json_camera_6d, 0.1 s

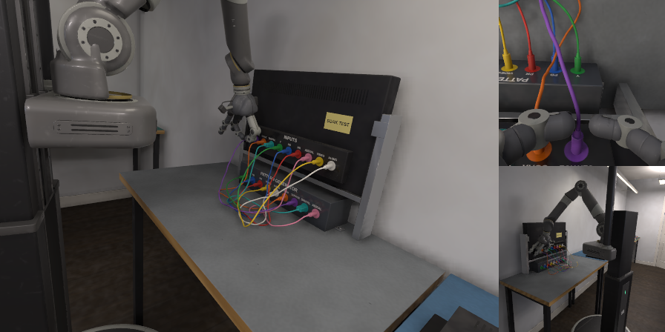R -16 -100 1030, 5 89 45, -61 -32 72, 13, tips 0 -19 157, 30 123 159, 0 17 159, -30 121 159. Base. Camera 391, 11 -95 -28
{"arm": {"position": [-0.016, -0.100, 1.030], "rotation": [-0.789, 0.314, -0.529, -0.612, -0.324, 0.721], "gripper": 0.013, "thumb": [0.000, -0.019, 0.157], "index": [0.030, 0.123, 0.159], "middle": [0.000, 0.017, 0.159], "ring": [-0.030, 0.121, 0.159]}, "base": [0.000, 0.000, 0.000]}

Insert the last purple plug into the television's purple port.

{"arm": {"position": [-0.015, -0.100, 1.029], "rotation": [-0.789, 0.313, -0.529, -0.612, -0.324, 0.722], "gripper": 0.013, "thumb": [0.000, -0.020, 0.157], "index": [0.030, 0.125, 0.157], "middle": [0.000, 0.017, 0.160], "ring": [-0.030, 0.124, 0.157]}, "base": [0.000, 0.000, -0.001]}
